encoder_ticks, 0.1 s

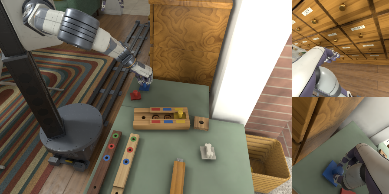R joints -51 112 13 127 28 -52 108, 445 -378 31, 0 0 -100, 93 -37 0, 5, tips 15 32 124, 16 60 125, 6 44 71, -10 40 64, -21 39 57. L joints 100 39 -82 132 68 -97 90, 442 91 255, 0 0 -100, -100 0 0, 96, tips 15 12 123, 21 -106 124, 4 -106 125, -13 -107 122, -28 -104 102. Torso joints 626. Camera 146 -1126 693, 27 68 -68, 92 -39 -2
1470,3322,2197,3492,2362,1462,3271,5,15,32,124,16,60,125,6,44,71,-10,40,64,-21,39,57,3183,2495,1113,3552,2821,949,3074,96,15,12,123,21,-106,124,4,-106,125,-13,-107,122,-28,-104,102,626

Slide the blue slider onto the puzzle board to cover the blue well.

1481,3319,2191,3494,2368,1462,3264,0,16,42,121,17,50,121,6,44,68,-10,40,60,-21,40,55,3183,2495,1113,3552,2821,949,3074,96,15,12,123,21,-106,124,4,-106,125,-13,-107,122,-28,-104,102,626
